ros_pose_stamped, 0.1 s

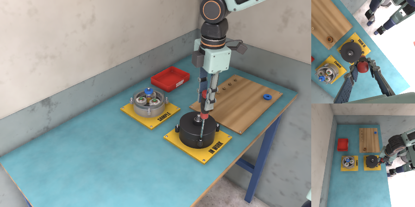R 442 139 1093, 0 -1 -100, -90 43 0, 32. Base. Camera 83 720 1583, 56 -57 -60, -72 -70 -1
pose: {position: {x: 0.4424, y: 0.1394, z: 1.0930}, orientation: {x: 0.533, y: -0.846, z: 0.003, w: 0.001}}
gripper: {position: 0.0322}
base: {forward: 0.0000, left: 0.0000, turn_left: 0.000}

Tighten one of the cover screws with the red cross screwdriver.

pose: {position: {x: 0.4432, y: 0.1395, z: 1.0911}, orientation: {x: 0.526, y: -0.851, z: 0.001, w: -0.003}}
gripper: {position: 0.0000}
